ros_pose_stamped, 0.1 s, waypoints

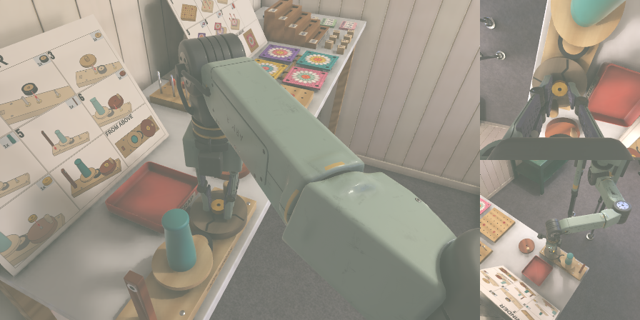R 751 -163 62, 0 0 -100, 100 -8 0, 25. Camera 693 228 485, 4 -76 -64, -100 -6 1
pose: {position: {x: 0.7509, y: -0.1626, z: 0.0620}, orientation: {x: 0.734, y: 0.679, z: 0.001, w: 0.000}}
gripper: {position: 0.0247}

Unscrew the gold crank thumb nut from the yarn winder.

pose: {position: {x: 0.7509, y: -0.1630, z: 0.0618}, orientation: {x: 0.696, y: 0.718, z: 0.002, w: 0.000}}
gripper: {position: 0.0151}
